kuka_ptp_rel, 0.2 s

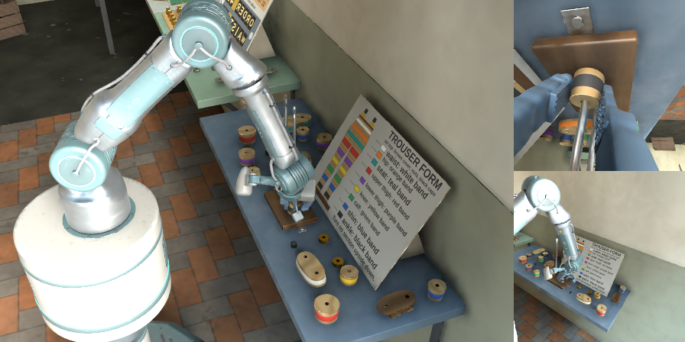R joints 26 40 119 58 41 -139, 500 -73 39, 20 52 -83, -89 46 7, 32. Torso joints 109. Base. Camera -8 -1138 1041, 29 74 -60, 92 -39 -4

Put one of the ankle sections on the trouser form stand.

GRIP(43.1)
